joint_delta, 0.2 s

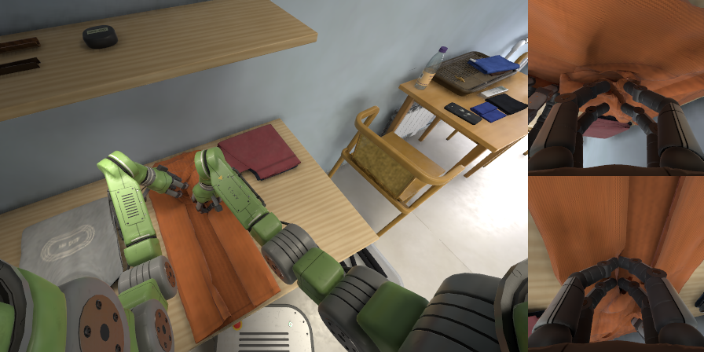R joints -40 24 25 51 156 109 64, 487 209 31, 1 26 -97, -53 82 21, 0, tips 18 -2 146, 18 8 148, -18 9 148, -18 -7 148. L joints 26 3 30 78 164 120 -9, 555 317 51, 36 -28 -89, 61 79 -1, 18, tips 18 18 146, 18 -16 145, -18 -17 145, -18 16 146. Torso joints 689. Base. Head 0 54. Camera 106 2 745, 58 0 -81, 0 -100 0

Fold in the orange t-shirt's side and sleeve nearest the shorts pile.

Rt500533475i500451458m500450457r500551455 L500505500496499501500482t500494498i500508497m500509497r500492496 B500500500
